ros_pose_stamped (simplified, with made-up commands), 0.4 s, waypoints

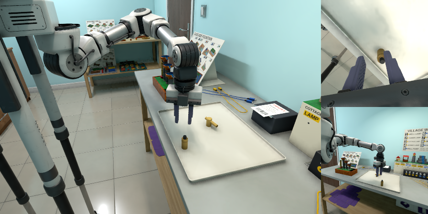R 575 -192 903, -1 1 -100, 83 -55 -1, 33. Base. Camera 315 -689 1262, 29 83 -48, 93 -35 -4
pose: {position: {x: 0.5745, y: -0.1924, z: 0.9031}, orientation: {x: -0.881, y: -0.473, z: 0.001, w: 0.006}}
gripper: {position: 0.0334}
base: {forward: 0.0000, left: 0.0000, turn_left: 0.000}

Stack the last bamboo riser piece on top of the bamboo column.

pose: {position: {x: 0.5661, y: -0.2243, z: 0.8785}, orientation: {x: -0.884, y: -0.468, z: -0.001, w: 0.002}}
base: {forward: -0.0001, left: -0.0001, turn_left: 0.000}
